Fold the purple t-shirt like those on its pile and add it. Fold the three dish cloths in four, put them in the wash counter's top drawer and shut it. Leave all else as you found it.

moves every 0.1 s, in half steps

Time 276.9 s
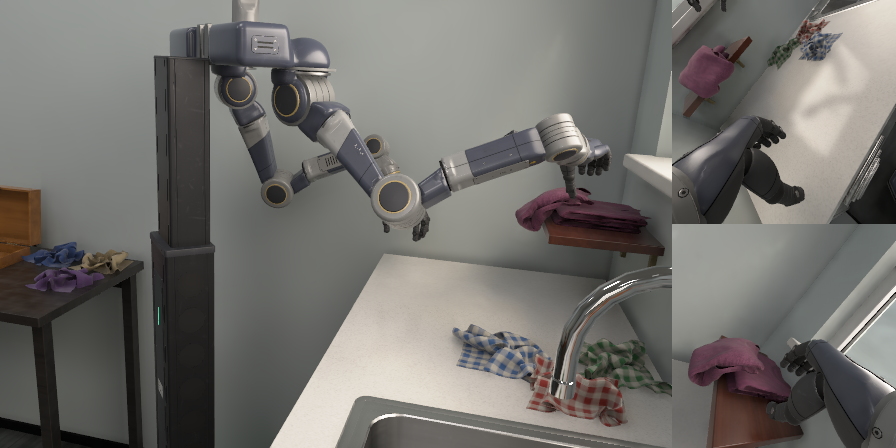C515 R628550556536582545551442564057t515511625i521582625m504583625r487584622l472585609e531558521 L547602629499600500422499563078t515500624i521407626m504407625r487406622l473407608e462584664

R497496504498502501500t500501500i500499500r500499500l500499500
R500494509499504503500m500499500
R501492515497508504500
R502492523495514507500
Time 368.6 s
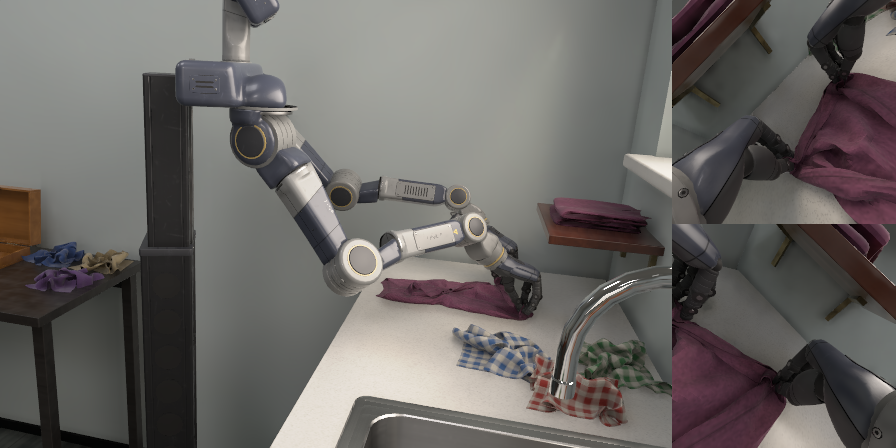C515 R611625565521598501598479508000t515542624i522548625m503548626r488547621l472549609e511589516 L611625610512599493413514548000t514461626i522448626m505447626r487453622l472451610e507578643

hold
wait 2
R500496500502498499500
R501494497502496499500
R501492493500492500500
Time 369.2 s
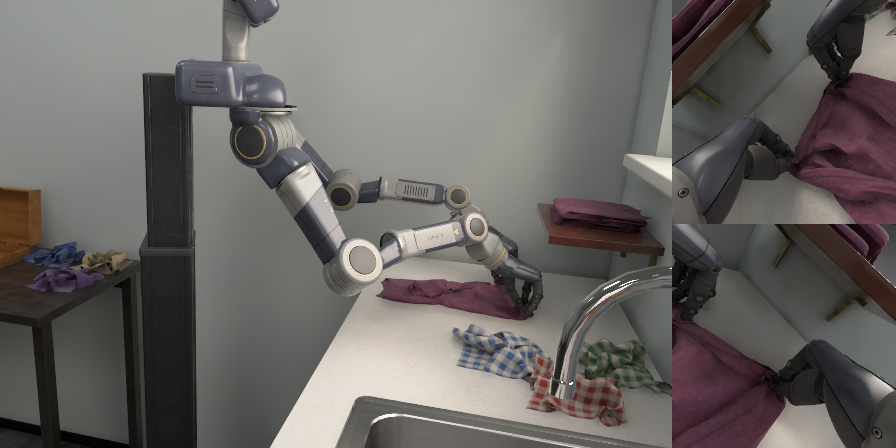C515 R611624564521598502597479509000t515542624i522548625m503548626r488547621l472549609e511589515 L611625610512599493413514548000t514461626i522448626m505447626r487453622l472451610e507578643

R503492492501488497500
R505492493501486497500
R505492491501486497500
R505490491501486497500e506486481
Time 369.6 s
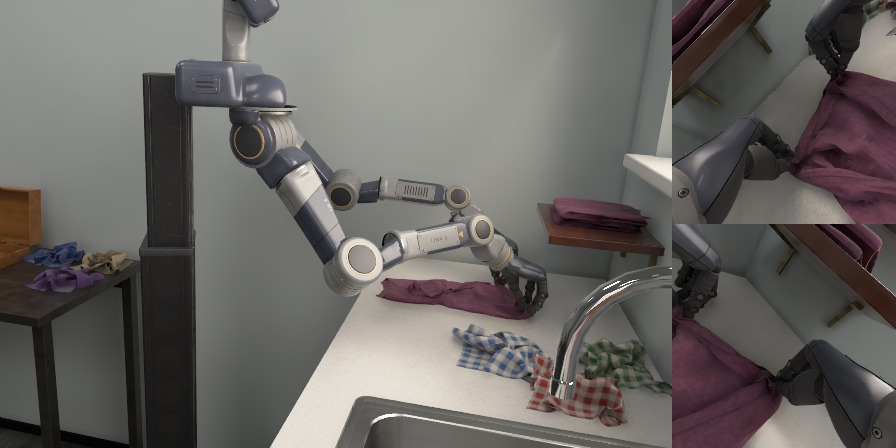C515 R613623562522597505596477518000t515542624i522548625m503548626r488547621l472549609e511588512 L611625610512599493413514548000t514461626i522448626m505447626r487453622l472451610e507578643

R504490494501486497500
R504492494501490497500
R502494495501494497500
R499496498500496500500
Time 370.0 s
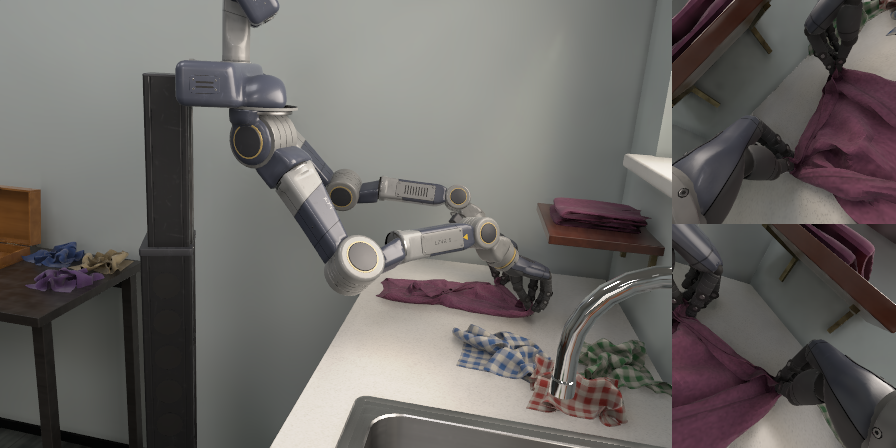C515 R614621561523597507594476525000t514542624i522548625m503548626r488547621l472549609e511586509 L611625610512599493413514548000t514461626i522448626m505447626r487453622l472451610e507578643

R498496501500498500500
hold
hold
R496500502 L497496499
R496500502500498500500 L499492498499500498500
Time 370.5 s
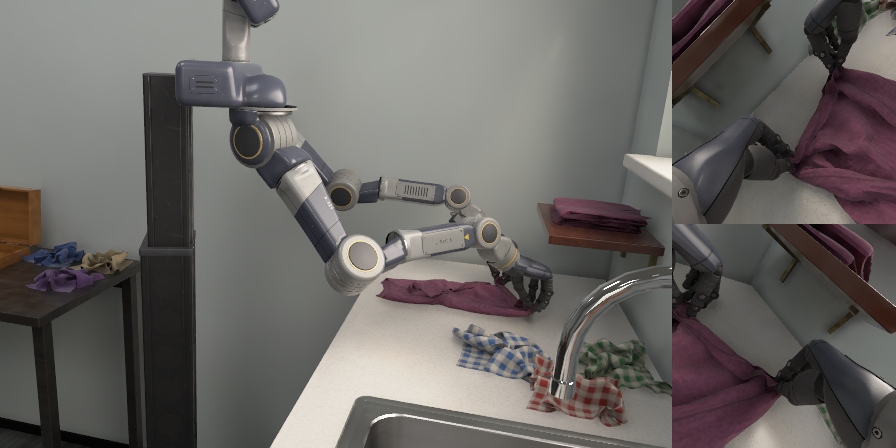C515 R614621561523597507593476526000t514542624i522548625m503548626r488547621l472549609e511586509 L611625610512599493413514548000t514461626i522448626m505447626r487453622l472451610e507578643

R496500502499496498500 L499486494
R498498501499494498500 L500480491498500496500
R498500501499494498500 L502476486497500495500
R497500499499492498500 L503476483497500495500
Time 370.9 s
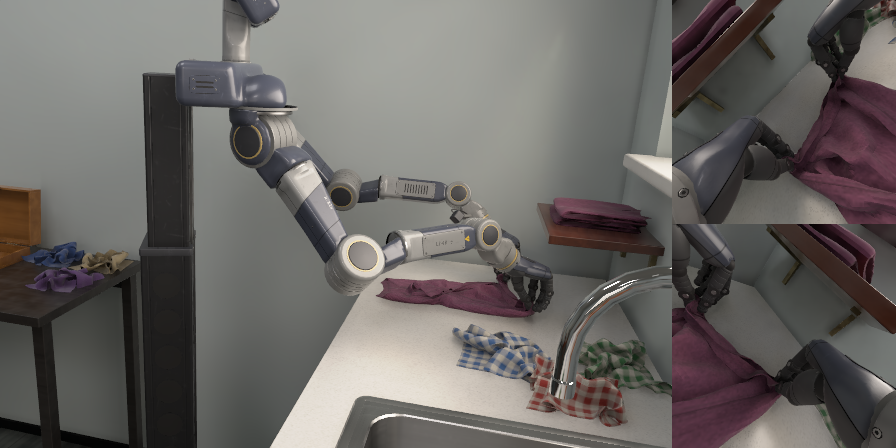C515 R614621561524597507592475530000t514542624i522548625m503548626r488547621l472549609e511586508 L612621607515599492414517548000t514461626i522448626m505447626r487453622l472451610e507578642

R497502499501492497500 L504480480497500495500
R497500499501492497500 L503484479496500493500
R497502499500492500500 L502490477496498493500
R497500499500492500500 L501494475497498495500
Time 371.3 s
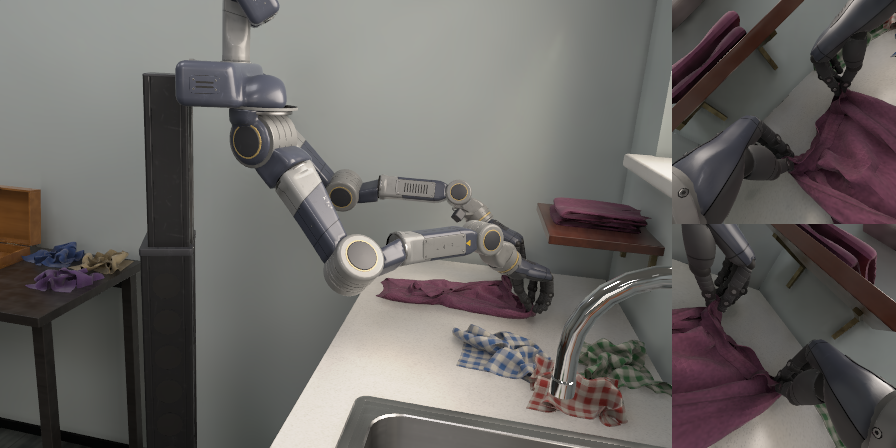C515 R614622561524597509590474535000t514542624i522548625m503548626r488547621l472549609e511585507 L613618602519598490414522547000t514461626i522448626m505447626r487453622l472451610e507578640

R497500499501492497500 L500496473497498495500
R497500499501494497500 L499496471497498495500
R497502499502494499500 L501496470497498495500
R497500499502494499500 L499498471497498495500
